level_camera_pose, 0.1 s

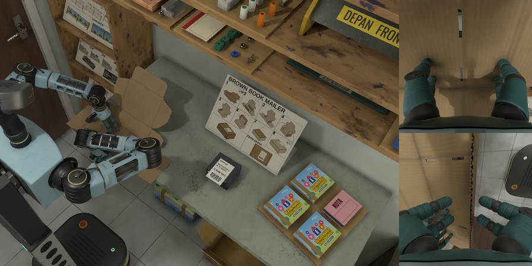R -356 1484 944, 25 90 34, -55 43 -72, 39, tips 19 -28 112, 19 28 112, -19 27 112, -19 -28 112. L -404 1526 1121, 0 100 0, -80 0 60, 112, tips 18 66 131, 19 -66 131, -19 -66 131, -19 66 131. Base. Camera 1541, 3 82 58, 100 -4 0
R411871486525590534445543428039t500500500i500500500m500500500r500500500 L399882530500600500420500560112t500500500i500500500m500500500r500500500 B500500500

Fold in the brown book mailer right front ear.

R411872485526591534445542428039m500501500 L399883530499600500420499561102t499496501i500505502m500504502r500494502
